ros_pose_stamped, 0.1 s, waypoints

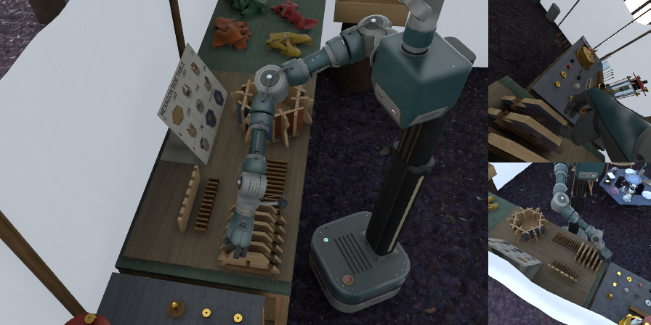R 628 138 940, 19 -10 -98, 50 87 1, 21, tips 15 29 125, 24 65 125, 7 65 126, -10 40 66, -21 39 60. Base. Camera 802 784 2191, -19 -60 -78, -94 35 -4
pose: {position: {x: 0.6280, y: 0.1382, z: 0.9405}, orientation: {x: 0.259, y: 0.960, z: -0.022, w: 0.103}}
gripper: {position: 0.0212}
thumb: {thumb_x: 0.0149, thumb_y: 0.0288, thumb_z: 0.1246}
index: {index_x: 0.0237, index_y: 0.0651, index_z: 0.1253}
middle: {middle_x: 0.0066, middle_y: 0.0650, middle_z: 0.1255}
ring: {ring_x: -0.0102, ring_y: 0.0404, ring_z: 0.0657}
little: {little_x: -0.0212, little_y: 0.0387, little_z: 0.0597}
base: {forward: 0.0000, left: 0.0000, turn_left: 0.000}

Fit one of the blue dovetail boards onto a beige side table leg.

pose: {position: {x: 0.6309, y: 0.1391, z: 0.9219}, orientation: {x: 0.254, y: 0.962, z: -0.021, w: 0.100}}
gripper: {position: 0.0169}
thumb: {thumb_x: 0.0149, thumb_y: 0.0318, thumb_z: 0.1246}
index: {index_x: 0.0237, index_y: 0.0621, index_z: 0.1253}
middle: {middle_x: 0.0066, middle_y: 0.0620, middle_z: 0.1255}
ring: {ring_x: -0.0103, ring_y: 0.0404, ring_z: 0.0647}
little: {little_x: -0.0218, little_y: 0.0395, little_z: 0.0592}
base: {forward: 0.0002, left: 0.0004, turn_left: 0.000}
